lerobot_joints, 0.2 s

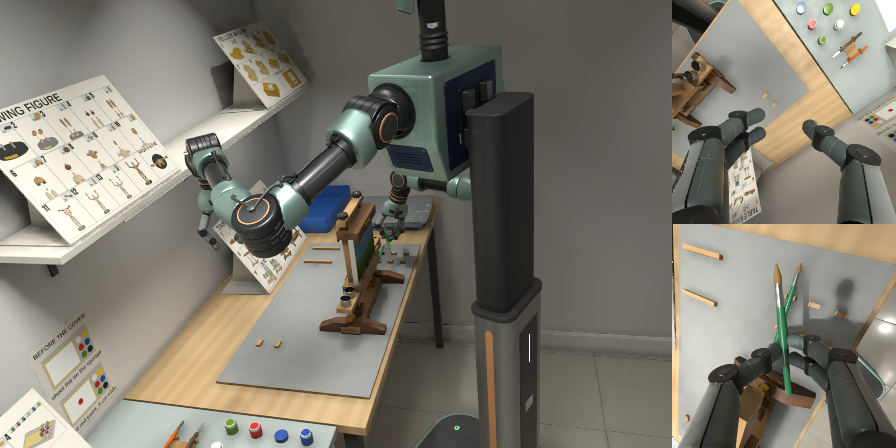R joints -12 -1 103 6 -71 134, 431 -207 117, 34 11 -93, -66 -68 -32, 4, tips 0 -10 145, 12 11 147, -12 11 146. L joints 9 67 116 73 -108 -86, 409 435 416, 0 0 -100, 35 94 1, 41, tips 0 29 145, 12 -29 147, -12 -28 146. Torso joints 931. Base. Camera -661 1116 992, 64 -64 -42, -74 -65 -15
{"right_j1.pos": -12.0, "right_j2.pos": -0.7, "right_j3.pos": 103.0, "right_j4.pos": 6.0, "right_j5.pos": -70.9, "right_j6.pos": 134.3, "right_grip.pos": 3, "right_thumb_x.pos": 0.0, "right_thumb_y.pos": -10.1, "right_thumb_z.pos": 144.9, "right_index_x.pos": 11.5, "right_index_y.pos": 10.6, "right_index_z.pos": 146.9, "right_middle_x.pos": -11.5, "right_middle_y.pos": 11.1, "right_middle_z.pos": 145.7, "left_j1.pos": 9.3, "left_j2.pos": 67.1, "left_j3.pos": 115.6, "left_j4.pos": 72.7, "left_j5.pos": -108.1, "left_j6.pos": -85.6, "left_grip.pos": 32, "left_thumb_x.pos": 0.0, "left_thumb_y.pos": 29.3, "left_thumb_z.pos": 145.5, "left_index_x.pos": 11.5, "left_index_y.pos": -28.7, "left_index_z.pos": 147.0, "left_middle_x.pos": -11.5, "left_middle_y.pos": -28.1, "left_middle_z.pos": 146.2, "t1.pos": 930.8, "forward.pos": 0.0, "left.pos": 0.0, "turn_left.pos": 0.0}

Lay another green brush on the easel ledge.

{"right_j1.pos": -16.4, "right_j2.pos": 1.0, "right_j3.pos": 106.9, "right_j4.pos": 12.0, "right_j5.pos": -64.6, "right_j6.pos": 126.1, "right_grip.pos": 0, "right_thumb_x.pos": 0.0, "right_thumb_y.pos": 11.4, "right_thumb_z.pos": 133.1, "right_index_x.pos": 11.5, "right_index_y.pos": -8.3, "right_index_z.pos": 138.0, "right_middle_x.pos": -11.5, "right_middle_y.pos": -4.3, "right_middle_z.pos": 138.2, "left_j1.pos": 9.3, "left_j2.pos": 67.1, "left_j3.pos": 115.6, "left_j4.pos": 72.7, "left_j5.pos": -108.1, "left_j6.pos": -85.6, "left_grip.pos": 33, "left_thumb_x.pos": 0.0, "left_thumb_y.pos": 29.4, "left_thumb_z.pos": 145.4, "left_index_x.pos": 11.5, "left_index_y.pos": -29.0, "left_index_z.pos": 146.7, "left_middle_x.pos": -11.5, "left_middle_y.pos": -28.2, "left_middle_z.pos": 146.1, "t1.pos": 930.8, "forward.pos": 0.1, "left.pos": 0.0, "turn_left.pos": 0.0}
